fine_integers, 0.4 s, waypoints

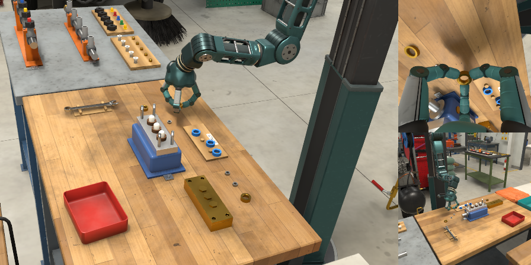R 446 48 43, 0 0 -100, -74 67 0, 21, tips 0 -19 135, 16 9 135, -16 9 136. Base. Camera 582 1321 807, -14 -82 -55, -99 10 9
44588,4778,4295,-12668,28719,4,2077,0,-1890,13513,1616,933,13548,-1602,925,13561,0,0,0

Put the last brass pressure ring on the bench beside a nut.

43519,2276,95,-12748,28670,-24,579,0,-1448,13272,793,477,13076,-750,452,13028,2,-1,-7
